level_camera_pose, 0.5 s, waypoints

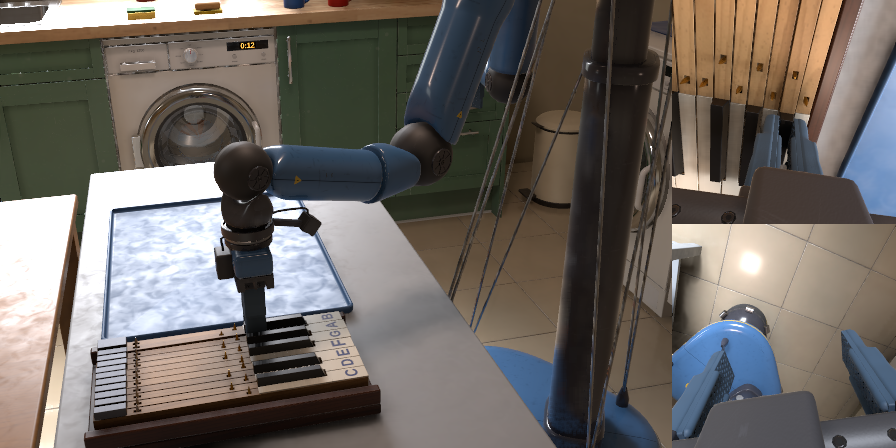R 319 602 1985, 0 100 0, 71 0 70, 94. L -126 589 950, 0 100 0, -23 0 97, 11. Base. Camera 658, -1 42 91, 100 2 0
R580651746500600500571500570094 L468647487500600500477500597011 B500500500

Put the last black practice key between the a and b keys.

L468648487500600500477500597026 B500499500
